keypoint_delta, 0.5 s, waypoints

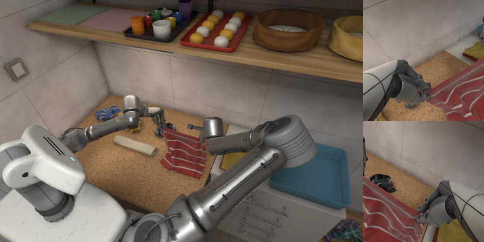R 56 815 711, -25 97 3, 30 4 95, 0, tips 17 42 136, 28 53 135, 8 54 136, -11 46 60. L -147 815 803, 19 97 -16, -51 -4 -86, 0, tips 18 -45 135, 27 -56 136, 5 -51 135, -11 -46 60. Base. Camera 1806, -4 69 72, 100 5 0

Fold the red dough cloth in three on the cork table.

R520540541500500498500500498t503524491i495489496m498490495r500499501 L520540541500500498500500498t502480492i495513495m500508496r500501501
